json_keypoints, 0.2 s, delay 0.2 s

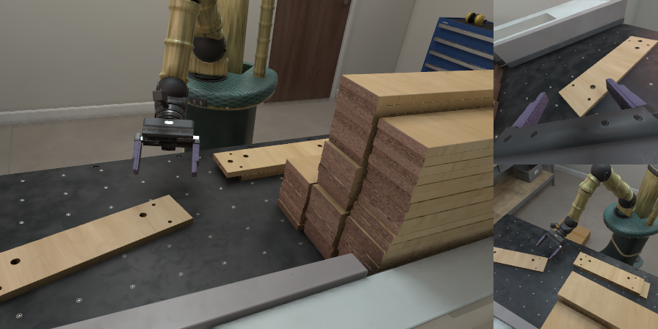R 653 180 953, 81 39 -44, 44 -90 1, 110. Camera 1278 543 1402, -83 -24 -51, -34 93 10
{"arm": {"points": [555.8, 133.6, 1006.0, 624.6, 238.4, 952.1, 681.2, 121.4, 953.5]}}

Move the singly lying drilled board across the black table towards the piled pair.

{"arm": {"points": [581.0, 142.3, 1002.4, 665.8, 232.7, 945.4, 701.0, 107.6, 947.4]}}
